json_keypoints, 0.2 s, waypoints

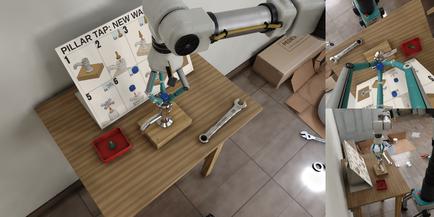R 523 -84 1010, 0 1 -100, 83 56 0, 16, tips 0 -14 199, 12 7 199, -12 8 199. Base. Camera 177 175 1633, 43 -31 -85, -59 -81 0
{"arm": {"points": [523.1, -84.4, 1130.4, 507.9, -93.8, 1010.4, 537.5, -73.7, 1010.4], "thumb": [0.0, -13.9, 198.7], "index": [12.5, 7.2, 199.1], "middle": [-12.0, 8.3, 199.2]}, "base": [0.0, 0.0, 0.000]}

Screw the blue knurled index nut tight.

{"arm": {"points": [522.2, -84.9, 1131.2, 512.6, -87.9, 1011.2, 532.5, -81.9, 1011.3], "thumb": [0.0, 0.5, 193.6], "index": [-6.8, -2.1, 191.0], "middle": [5.7, -6.2, 190.6]}, "base": [-0.1, 0.0, 0.000]}
